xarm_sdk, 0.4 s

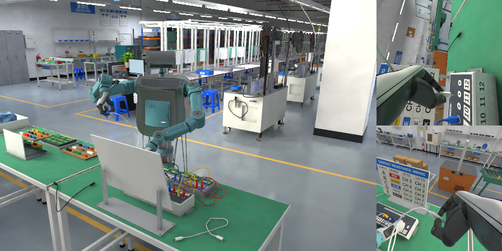R 593 -68 404, -2 53 -85, 94 -28 -20, 0, tips 18 36 106, 18 58 108, 6 45 62. L 659 140 119, 53 25 -81, -62 77 -17, 0, tips 12 -38 124, 16 -58 125, 7 -45 63. Base. Camera 1989 888 832, -90 -32 -28, -33 94 1
right.set_servo_cartesian([593.0, -68.4, 403.7, -166.8, -29.1, 66.7])
right.set_gripper_position(1)
right.move_thumb(17.8, 36.0, 105.8)
right.move_index(18.4, 57.6, 107.5)
right.move_middle(6.5, 44.7, 62.4)
left.set_servo_cartesian([659.4, 140.1, 118.9, -168.2, 33.9, -134.5])
left.set_gripper_position(0)
left.move_thumb(12.1, -37.9, 124.1)
left.move_index(15.8, -57.8, 125.4)
left.move_middle(6.7, -45.0, 63.0)
base.move(0.0, 0.0, 0.0)

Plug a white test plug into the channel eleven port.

right.set_servo_cartesian([595.7, -69.1, 391.3, -159.3, -30.4, 62.9])
right.set_gripper_position(0)
right.move_thumb(17.6, 52.0, 95.0)
right.move_index(22.5, 41.7, 97.1)
right.move_middle(6.5, 44.7, 62.3)
left.set_servo_cartesian([659.0, 139.9, 118.6, -168.2, 33.9, -134.5])
left.move_thumb(18.0, -62.6, 112.9)
left.move_index(21.2, -32.2, 113.7)
left.move_middle(6.6, -45.1, 63.0)
base.move(0.1, 0.1, 0.0)
